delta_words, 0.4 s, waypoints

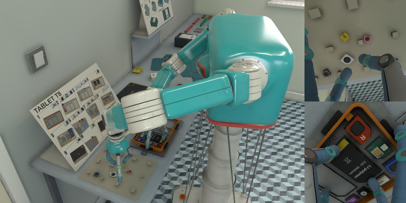R 1 810 896, -1 100 0, -90 0 43, 64, tips 0 -39 122, 76 0 122, 0 39 121, -75 0 122. L -134 769 707, 1 100 1, 99 -1 12, 19, tips 0 16 123, 90 0 114, 0 -16 123, -96 0 109. Base. Camera 837, -1 57 82, 100 1 0

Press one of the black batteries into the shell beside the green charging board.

R up 4 away 1 ccw 1 tipright 1 close 15t500509499i500500500m500487499r500500499 L left 2 down 1 tipaway 0 open 1t500500500i504500497m500499499r500500500 B500500500
